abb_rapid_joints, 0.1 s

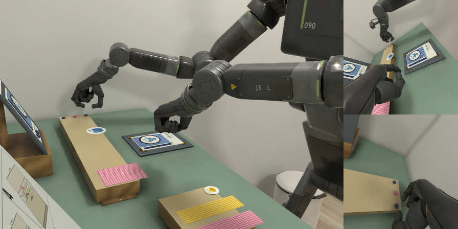R joints 31 25 9 66 9 -64 13, 572 -499 63, 3 0 -100, 87 -49 3, 13, tips 17 27 106, 17 65 107, 6 43 74, -10 40 66, -22 39 59. L joints 65 19 -87 83 79 -39 -17, 461 -78 91, 3 -12 -99, -25 96 -12, 0, tips 33 -78 95, 28 -109 121, 5 -41 64, -10 -38 59, -22 -38 55. Torso joints 396. Base. Camera 810 545 402, -46 -83 -32, -88 47 4
T_ROB_R: MoveAbsJ [31.4,24.7,8.7,65.9,8.7,-63.8,13.3], vmax, fine, tool0;
T_ROB_R: g_MoveTo 12.5;
T_ROB_R: Set_thumb [17.3,26.8,106.3];
T_ROB_R: Set_index [17.5,65.3,107.3];
T_ROB_R: Set_middle [6.3,43.4,74.0];
T_ROB_R: Set_ring [-10.0,39.9,65.8];
T_ROB_R: Set_little [-21.7,39.0,59.2];
T_ROB_L: MoveAbsJ [64.8,19.3,-87.1,82.8,78.8,-38.7,-16.9], vmax, fine, tool0;
T_ROB_L: g_MoveTo 0.0;
T_ROB_L: Set_thumb [33.0,-78.5,94.8];
T_ROB_L: Set_index [28.5,-109.5,121.3];
T_ROB_L: Set_middle [5.4,-40.6,64.2];
T_ROB_L: Set_ring [-9.9,-37.7,58.7];
T_ROB_L: Set_little [-21.7,-37.6,54.7];
Set_torso [396.1];
Set_base [0.0,0.0,0.0];

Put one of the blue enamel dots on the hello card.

T_ROB_R: MoveAbsJ [35.0,24.9,7.6,60.1,7.8,-62.9,12.9], vmax, fine, tool0;
T_ROB_R: g_MoveTo 11.1;
T_ROB_R: Set_thumb [17.3,28.3,105.4];
T_ROB_R: Set_index [17.5,63.4,106.9];
T_ROB_R: Set_middle [6.3,43.4,73.0];
T_ROB_R: Set_ring [-10.1,40.2,65.6];
T_ROB_R: Set_little [-21.2,39.5,58.9];
T_ROB_L: MoveAbsJ [64.8,19.4,-87.1,83.0,78.7,-38.7,-16.8], vmax, fine, tool0;
T_ROB_L: Set_thumb [33.0,-78.4,94.8];
T_ROB_L: Set_index [28.4,-108.9,121.6];
T_ROB_L: Set_middle [5.4,-40.6,64.1];
T_ROB_L: Set_ring [-9.9,-37.7,58.6];
T_ROB_L: Set_little [-21.5,-37.7,54.6];
Set_base [0.0,-0.1,0.0];
